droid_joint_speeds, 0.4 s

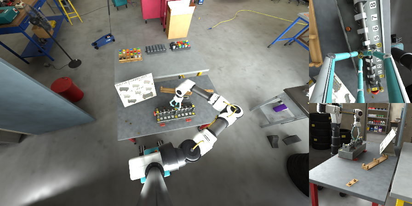R joints 87 72 -93 107 -93 85 80, 443 -332 184, 0 0 -100, -71 71 0, 20, tips 0 -16 198, 14 8 199, -14 8 198. Torso joints 432. Base. Camera 43 -25 1138, 45 -10 -89, -23 -97 0

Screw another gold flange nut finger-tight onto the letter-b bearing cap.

[0.04, 0.01, -0.05, 0.01, 0.01, -0.02, -2.13, 0.86, 0.000, -0.004, 0.002, 0.000, 0.000, 0.000, -0.003, 0.001, 0.002, -0.001, 0.000, 0.000, 0.000]
